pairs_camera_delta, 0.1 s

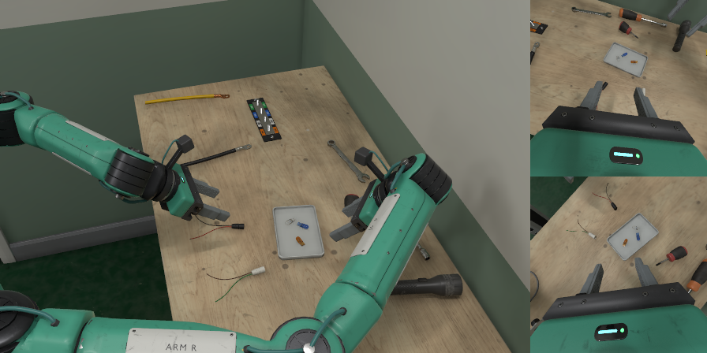R 153 90 1073, -53 40 75, 44 -62 65, 60. L -97 55 1116, 69 30 66, 36 64 -67, 60. Camera 944, -1 -73 -69

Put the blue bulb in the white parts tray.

done
